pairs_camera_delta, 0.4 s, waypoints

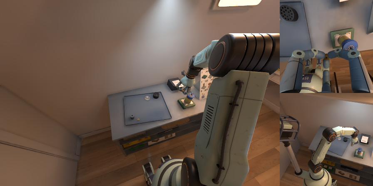R 338 -11 736, 0 67 74, 92 29 -26, 9, tips 0 -12 131, 11 6 131, -11 6 131. Base. Camera 1515, 0 -67 -74

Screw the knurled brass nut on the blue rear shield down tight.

position x=+98 y=-2 z=+14 rotation rx=+0.0 ry=-0.5 rz=-0.7 grip=-9 thumb thumb_x=+0 thumb_y=+6 thumb_z=-4 index index_x=-10 index_y=-5 index_z=-7 middle middle_x=+9 middle_y=-5 middle_z=-6 | base forward=+0 left=+0 turn_left=+0.0
